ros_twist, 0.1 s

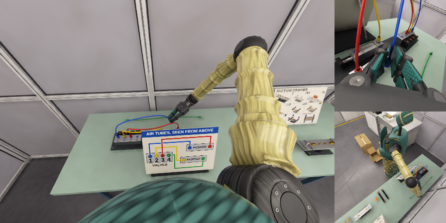R 627 -369 131, -12 92 -36, 99 13 -1, 15. Base. Head -30 46. Camera 120 -42 834, 60 -35 -72, -50 -87 0

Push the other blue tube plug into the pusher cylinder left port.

twist: {linear: {x: -0.039, y: 0.108, z: 0.023}, angular: {x: 0.53, y: 0.12, z: 0.44}}
gripper: {position: 0.000}
cmd_vel: {linear: {x: 0.000, y: 0.000}, angular: {z: 0.00}}
head: {pan: 0.00, tilt: 0.00}
